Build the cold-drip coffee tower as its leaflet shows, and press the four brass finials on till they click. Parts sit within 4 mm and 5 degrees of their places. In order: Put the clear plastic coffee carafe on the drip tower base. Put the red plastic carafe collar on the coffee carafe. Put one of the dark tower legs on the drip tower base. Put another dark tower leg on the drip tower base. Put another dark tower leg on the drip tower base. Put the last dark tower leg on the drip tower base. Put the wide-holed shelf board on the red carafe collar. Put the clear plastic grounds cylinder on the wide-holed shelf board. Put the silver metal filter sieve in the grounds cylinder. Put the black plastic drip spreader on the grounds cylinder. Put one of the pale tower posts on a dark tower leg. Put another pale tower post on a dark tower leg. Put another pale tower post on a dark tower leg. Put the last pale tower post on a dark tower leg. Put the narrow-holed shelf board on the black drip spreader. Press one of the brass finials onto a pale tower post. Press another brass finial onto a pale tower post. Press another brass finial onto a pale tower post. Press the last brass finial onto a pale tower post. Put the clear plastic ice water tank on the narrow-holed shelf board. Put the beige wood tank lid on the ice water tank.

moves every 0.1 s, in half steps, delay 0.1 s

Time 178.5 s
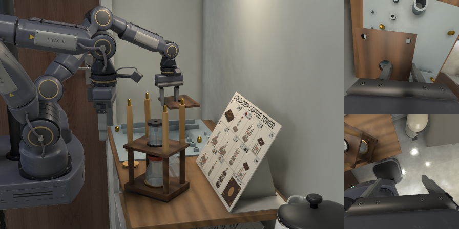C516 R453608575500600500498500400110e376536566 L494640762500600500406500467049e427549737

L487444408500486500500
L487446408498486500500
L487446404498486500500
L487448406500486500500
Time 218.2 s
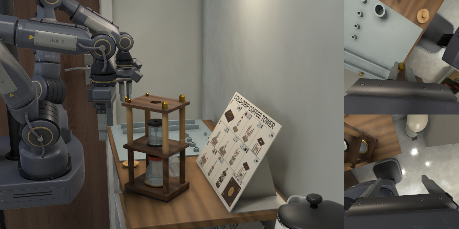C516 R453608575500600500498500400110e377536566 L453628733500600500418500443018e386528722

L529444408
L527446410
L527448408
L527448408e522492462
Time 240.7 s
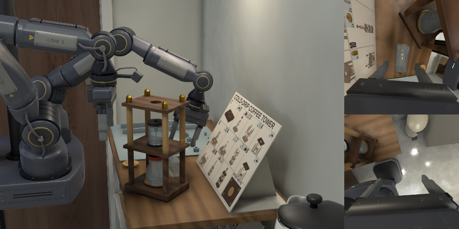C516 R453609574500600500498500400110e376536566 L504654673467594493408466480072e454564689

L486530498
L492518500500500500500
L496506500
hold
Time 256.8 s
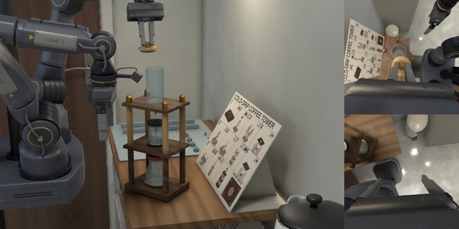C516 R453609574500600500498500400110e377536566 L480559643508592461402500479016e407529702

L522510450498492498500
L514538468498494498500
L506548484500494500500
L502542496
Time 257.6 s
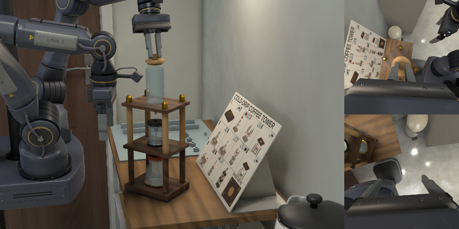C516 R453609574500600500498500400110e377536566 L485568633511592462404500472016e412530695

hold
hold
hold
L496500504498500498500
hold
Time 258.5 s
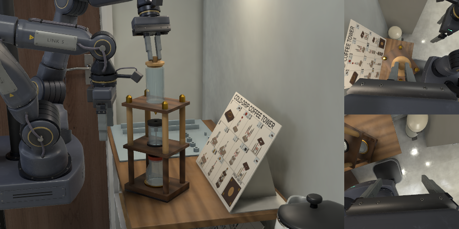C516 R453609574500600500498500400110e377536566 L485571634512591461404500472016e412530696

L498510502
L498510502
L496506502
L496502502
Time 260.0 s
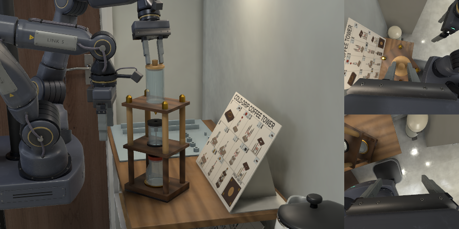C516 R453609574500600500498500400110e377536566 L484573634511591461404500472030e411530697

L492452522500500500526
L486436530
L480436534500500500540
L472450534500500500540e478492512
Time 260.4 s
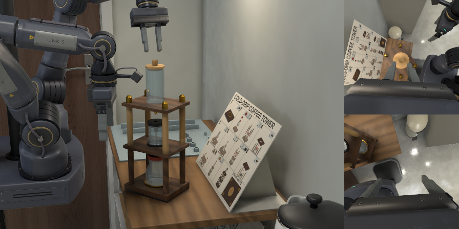C516 R453609574500600500498500400110e377536566 L483562638511591461404500472030e410529698

L458470536500500500540
L436494541500500500540
L420508549500500500540
L411514555500500500540
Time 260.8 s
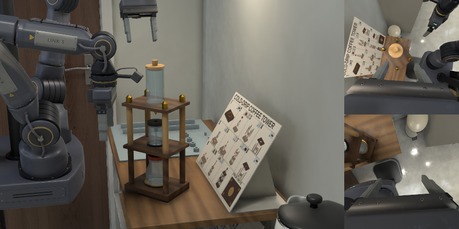C516 R453609574500600500498500400110e377536566 L472558647512591461404500472071e402527704

L415512553
L424508551
L440504541
L454502534
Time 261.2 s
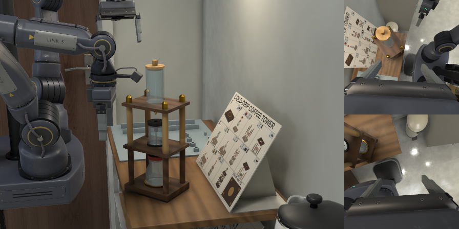C516 R453608575500600500498500400110e377536566 L455560658512591460404500472110e386528719

L470500522
L482498514
L490498506
hold
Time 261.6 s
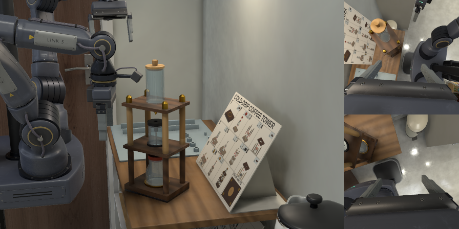C516 R453608575500600500498500400110e377536566 L450560662512591460404500472110e380529725

L498500502
hold
hold
hold
hold
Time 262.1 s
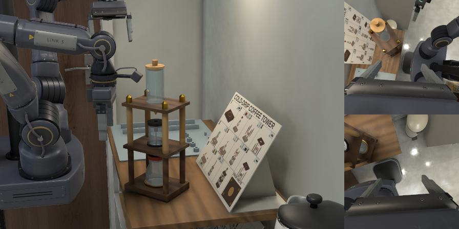C516 R453608575500600500498500400110e377536566 L449560662512591461404500472110e379530725

L500500500
hold
L500500500
hold
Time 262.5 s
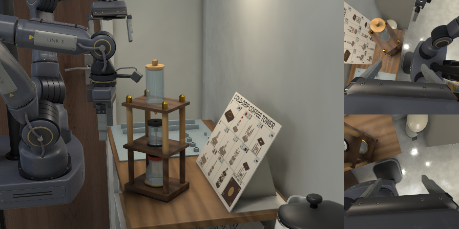C516 R453608575500600500498500400110e377536566 L449560662512591461404500472110e380530725

hold
hold
hold
hold
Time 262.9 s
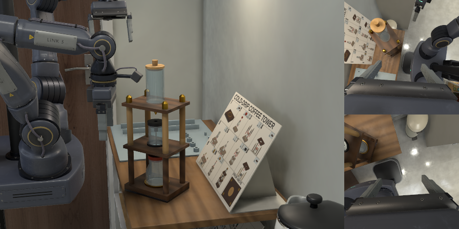C516 R453608575500600500498500400110e377536566 L450561662512591461404500472110e380530725

done
